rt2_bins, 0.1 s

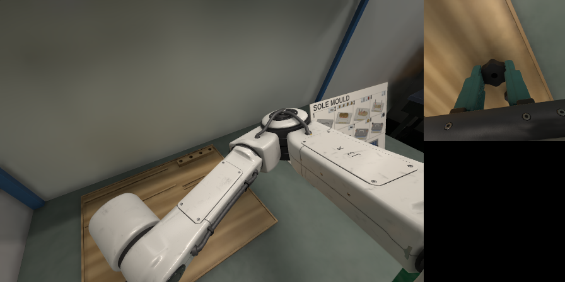R 662 194 59, 0 0 -100, -91 41 0, 31. Base. Head -35 42. Camera 511 147 540, 61 -42 -67, -57 -82 0

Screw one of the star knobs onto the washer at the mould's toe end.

0 133 108 132 128 128 133 255 128 128 128 128 128
